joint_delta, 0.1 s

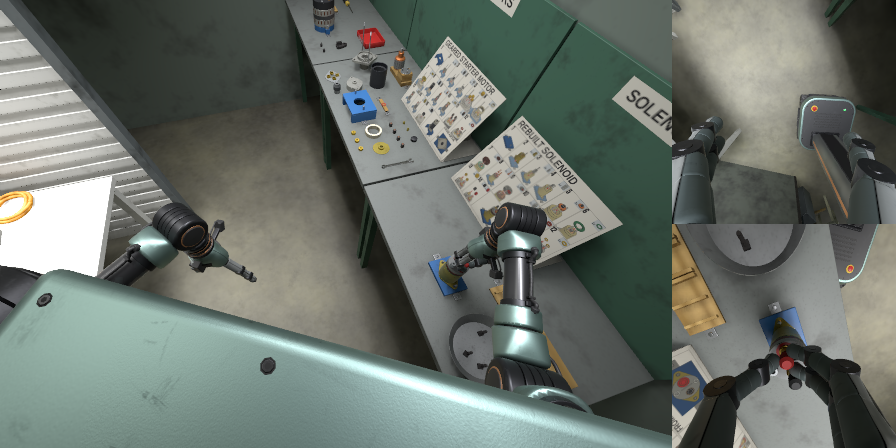R joints 13 6 85 7 -98 -104, 488 -266 940, -1 3 -100, -24 97 3, 7, tips 0 -13 146, 12 11 146, -12 13 147. L joints -27 44 123 38 -88 113, 293 359 979, 0 0 -100, 0 -100 0, 126, tips 0 75 145, 12 -74 147, -12 -74 147. Torso joints 915. Base. Camera 118 18 1660, 49 12 -86, 25 -97 0

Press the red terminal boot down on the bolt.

R498500504500497501493t500503499i500499499m500497499
